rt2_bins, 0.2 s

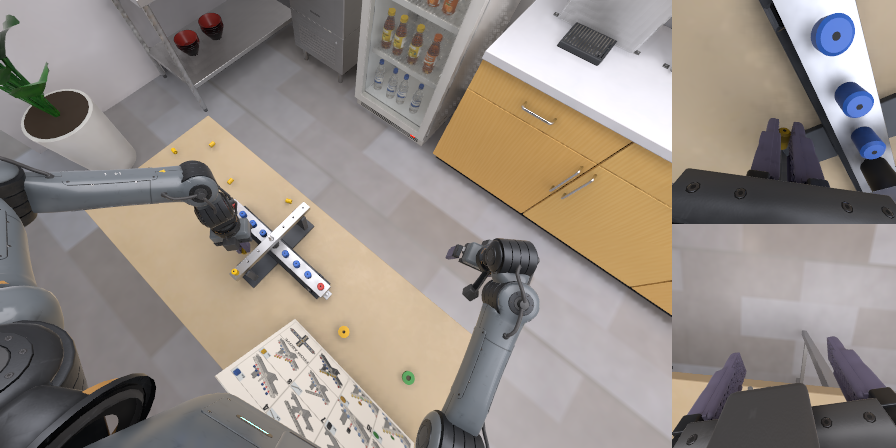R 519 -214 964, 21 0 -98, 0 -100 0, 94. L 300 371 899, -11 -8 -99, 57 -82 0, 14. Base. Head 26 69. Camera 210 25 1687, 33 16 -93, 44 -90 0

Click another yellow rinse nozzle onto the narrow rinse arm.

0 128 128 128 128 128 128 0 127 125 150 130 128 76 255 128 128 128 128 128
